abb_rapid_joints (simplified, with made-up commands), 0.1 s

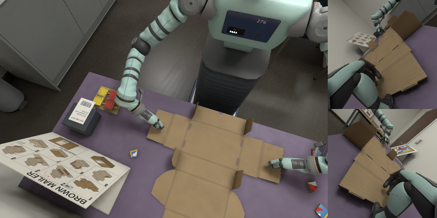R joints 33 46 -13 85 116 -85 -36, 525 -251 16, 7 20 -98, 30 93 22, 25, tips 13 12 91, 14 63 91, 5 36 62. L joints 37 58 -28 83 127 -73 -46, 527 272 15, 7 -20 -98, -29 93 -21, 26, tips 12 -11 92, 14 -63 92, 5 -37 62. Torso joints 211. Base. Camera 768 -76 850, -36 -19 -91, -34 94 -6
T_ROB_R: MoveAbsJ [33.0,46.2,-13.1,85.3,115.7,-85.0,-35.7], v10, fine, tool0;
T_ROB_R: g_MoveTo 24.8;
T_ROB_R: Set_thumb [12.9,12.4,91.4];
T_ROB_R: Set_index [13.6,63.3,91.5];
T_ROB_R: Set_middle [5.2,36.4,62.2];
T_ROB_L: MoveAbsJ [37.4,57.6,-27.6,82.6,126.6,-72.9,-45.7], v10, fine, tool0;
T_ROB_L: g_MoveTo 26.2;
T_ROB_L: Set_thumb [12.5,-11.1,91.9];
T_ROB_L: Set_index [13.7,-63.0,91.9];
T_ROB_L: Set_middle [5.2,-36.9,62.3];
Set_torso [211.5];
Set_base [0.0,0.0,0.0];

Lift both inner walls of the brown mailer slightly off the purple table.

T_ROB_R: MoveAbsJ [32.5,45.7,-11.8,86.0,117.9,-84.2,-36.1], v80, fine, tool0;
T_ROB_R: g_MoveTo 9.1;
T_ROB_R: Set_thumb [17.4,23.4,86.9];
T_ROB_R: Set_index [12.9,63.4,91.7];
T_ROB_R: Set_middle [5.2,36.3,62.2];
T_ROB_L: MoveAbsJ [36.6,57.2,-25.8,83.3,129.2,-72.6,-46.6], v80, fine, tool0;
T_ROB_L: g_MoveTo 9.8;
T_ROB_L: Set_thumb [17.6,-22.5,87.4];
T_ROB_L: Set_middle [5.2,-36.8,62.0];
Set_base [-0.1,0.0,0.0];
